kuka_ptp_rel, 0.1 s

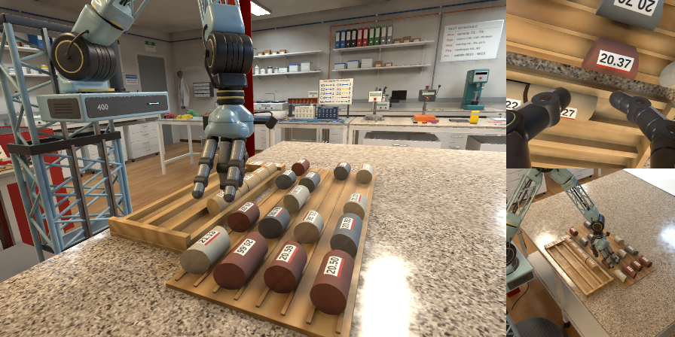R joints -15 43 -30 117 38 28 38, 629 -102 99, 1 -5 -100, 19 -98 5, 44, tips 0 -35 176, 30 120 162, 0 32 178, -30 125 157. Torso joints 673. Base. Camera 931 -636 301, -41 87 -27, 91 42 -3

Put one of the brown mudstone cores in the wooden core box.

PTP_REL {A1 2.39, A2 -0.42, A3 2.57, A4 -0.31, A5 -2.67, A6 -0.90, A7 -7.35}
GRIP(43.7)
